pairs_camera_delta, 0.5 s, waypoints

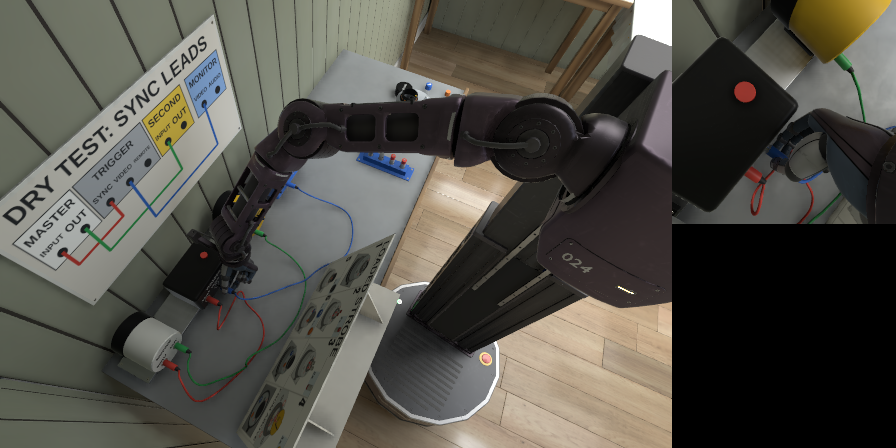R -249 148 840, -36 88 30, 28 -20 94, 8, tips 13 29 104, 20 48 105, 6 49 105, -9 36 47, -18 35 43. Base. Camera 1644, 5 -49 -87

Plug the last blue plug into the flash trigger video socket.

position x=-5 y=-2 z=+1 grip=-8 thumb thumb_x=+3 thumb_y=+19 thumb_z=-8 index index_x=-2 index_y=-10 index_z=-4 middle middle_x=-2 middle_y=-9 middle_z=-4 ring ring_x=+0 ring_y=-1 ring_z=+0 little little_x=+0 little_y=+0 little_z=+0 | base forward=+0 left=+0 turn_left=+0.0
